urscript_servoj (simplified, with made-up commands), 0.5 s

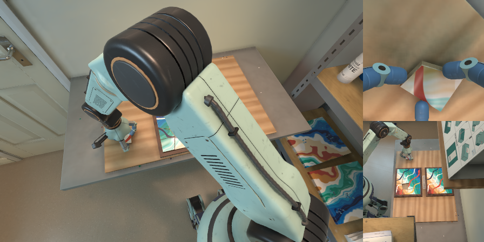R joints -43 39 99 -9 36 41, 362 357 27, 0 0 -100, 99 15 0, 49, tips 0 -29 135, 31 15 138, -31 15 138. Torso joints 273. Base. Camera 37 195 685, 47 -11 -87, -23 -97 0
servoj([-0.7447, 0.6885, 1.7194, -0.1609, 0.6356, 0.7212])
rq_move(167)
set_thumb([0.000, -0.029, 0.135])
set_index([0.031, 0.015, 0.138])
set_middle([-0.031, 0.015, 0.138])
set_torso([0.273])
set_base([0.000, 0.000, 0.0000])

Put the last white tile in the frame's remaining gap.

servoj([-0.7451, 0.6683, 1.7249, -0.1573, 0.6499, 0.7173])
rq_move(196)
set_thumb([0.000, -0.028, 0.135])
set_index([0.022, 0.013, 0.135])
set_middle([-0.022, 0.013, 0.136])
